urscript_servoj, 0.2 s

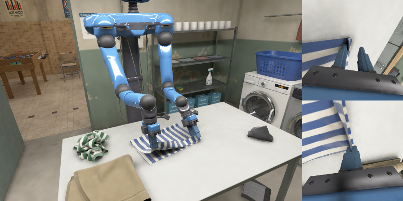R joints -7 34 71 0 -95 89, 665 -149 932, 17 2 -99, 98 13 17, 2. L joints -13 8 90 -16 -61 -65, 620 145 871, 63 10 -77, 76 12 64, 29. Torso joints 721. Base. Camera 1320 -423 1476, -85 35 -39, 39 92 -3
servoj([-0.1140, 0.5970, 1.2353, 0.0004, -1.6604, 1.5565]) # right
rq_move(250) # right
servoj([-0.2269, 0.1457, 1.5728, -0.2741, -1.0731, -1.1354]) # left
rq_move(175) # left
set_torso([0.721])
set_base([0.000, 0.000, 0.0000])

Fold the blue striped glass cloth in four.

rq_move(255) # right
servoj([-0.2166, 0.1405, 1.5782, -0.2671, -1.0704, -1.1465]) # left
